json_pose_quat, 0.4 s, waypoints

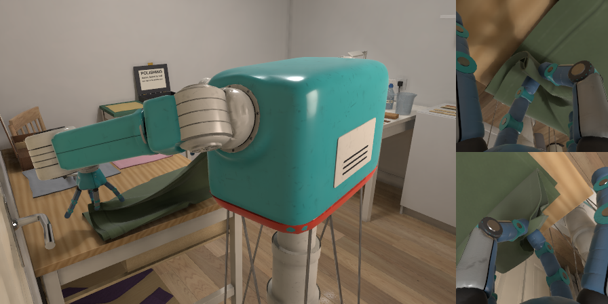R 445 -142 967, 4 0 -100, -97 22 -4, 0, tips 0 -11 122, 75 0 122, 0 2 121, -75 0 122. L 539 263 871, 0 -2 -100, 97 -23 0, 2, tips 0 18 122, 83 0 119, 0 3 122, -77 0 121. Base. Camera -372 667 1383, 63 -69 -35, -75 -67 -2
{"right": {"position": [0.445, -0.142, 0.967], "rotation": [0.015, -0.624, 0.781, -0.015], "gripper": 0.000, "thumb": [0.000, -0.011, 0.122], "index": [0.075, 0.000, 0.122], "middle": [0.000, 0.002, 0.121], "ring": [-0.075, 0.000, 0.122]}, "left": {"position": [0.539, 0.263, 0.871], "rotation": [0.006, 0.785, 0.619, -0.008], "gripper": 0.002, "thumb": [0.000, 0.018, 0.122], "index": [0.083, 0.000, 0.119], "middle": [0.000, 0.003, 0.122], "ring": [-0.077, 0.000, 0.121]}, "base": [0.000, 0.000, 0.000]}

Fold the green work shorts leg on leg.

{"right": {"position": [0.486, -0.155, 0.929], "rotation": [0.017, -0.624, 0.781, -0.020], "thumb": [0.000, 0.011, 0.106], "middle": [0.000, -0.027, 0.094], "ring": [-0.076, 0.000, 0.122]}, "left": {"position": [0.547, 0.263, 0.860], "rotation": [0.005, 0.785, 0.619, -0.002], "gripper": 0.000, "thumb": [0.000, -0.005, 0.108], "index": [0.084, 0.000, 0.117], "middle": [0.000, 0.032, 0.093], "ring": [-0.077, 0.000, 0.122]}}
